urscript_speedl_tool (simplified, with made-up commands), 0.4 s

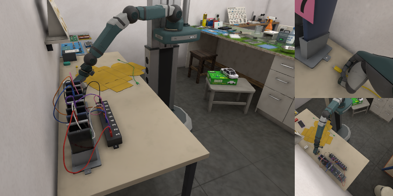R -407 560 938, 12 98 -15, -94 6 -34, 0, tips 18 37 106, 19 52 108, 6 44 69. Base. Camera 556, 0 51 86, 100 0 0

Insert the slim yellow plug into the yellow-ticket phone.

speedl(in_tool([0.003, -0.001, -0.017, 0.00, 0.00, 0.00]), a=5)
rq_move(254)
set_thumb([0.002, 0.005, -0.002])
set_index([0.002, -0.006, -0.004])
set_middle([0.000, 0.000, -0.006])
set_base([0.000, 0.000, 0.000])
